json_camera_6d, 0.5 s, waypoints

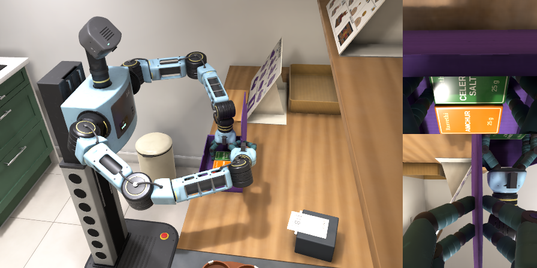R 154 49 1315, 16 -31 94, -99 -3 16, 2, tips 18 1 128, 19 19 129, -19 21 129, -19 1 128. L 101 90 1531, 6 82 57, 98 5 -17, 82, tips 19 48 131, 19 -50 131, -19 -49 131, -19 49 131. Base. Camera 1838, -6 -82 -58
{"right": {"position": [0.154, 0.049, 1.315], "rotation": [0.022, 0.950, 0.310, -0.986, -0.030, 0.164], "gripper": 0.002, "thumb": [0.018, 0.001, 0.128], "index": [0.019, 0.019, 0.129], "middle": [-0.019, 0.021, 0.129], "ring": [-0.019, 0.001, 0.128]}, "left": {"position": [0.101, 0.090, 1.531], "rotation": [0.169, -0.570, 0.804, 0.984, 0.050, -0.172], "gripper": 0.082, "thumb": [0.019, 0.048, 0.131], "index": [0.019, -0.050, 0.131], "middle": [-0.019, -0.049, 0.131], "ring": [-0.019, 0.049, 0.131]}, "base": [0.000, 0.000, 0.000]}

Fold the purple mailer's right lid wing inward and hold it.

{"right": {"position": [0.154, 0.052, 1.318], "rotation": [0.023, 0.951, 0.310, -0.986, -0.030, 0.165], "gripper": 0.000, "thumb": [0.018, 0.016, 0.118], "index": [0.019, -0.009, 0.116], "middle": [-0.019, -0.005, 0.117], "ring": [-0.019, 0.021, 0.114]}, "left": {"position": [0.098, 0.075, 1.523], "rotation": [0.169, -0.577, 0.799, 0.984, 0.051, -0.172], "gripper": 0.105, "thumb": [0.019, 0.061, 0.131], "index": [0.019, -0.060, 0.131], "middle": [-0.019, -0.060, 0.131], "ring": [-0.019, 0.061, 0.131]}, "base": [0.000, 0.000, 0.000]}
